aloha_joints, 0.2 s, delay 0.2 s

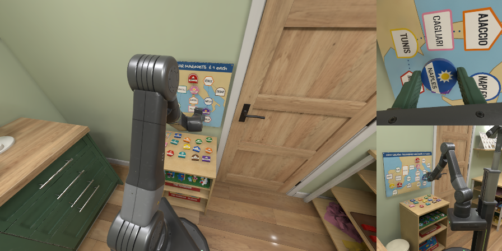R joints 56 40 100 -13 -31 -79, 390 -566 264, 62 -72 -32, 18 -27 95, 48. Torso joints 451. Base. Head -40 40. Camera -104 -57 742, 59 -49 -64, -64 -77 0
[0.984, 0.695, 1.741, -0.223, -0.547, -1.379, 0.44, 0.451, 0.000, 0.000, 0.000, -0.699, 0.694]

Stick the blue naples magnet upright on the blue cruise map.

[1.077, 0.770, 1.636, -0.259, -0.830, -1.365, 0.35, 0.451, 0.000, 0.000, 0.000, -0.698, 0.694]
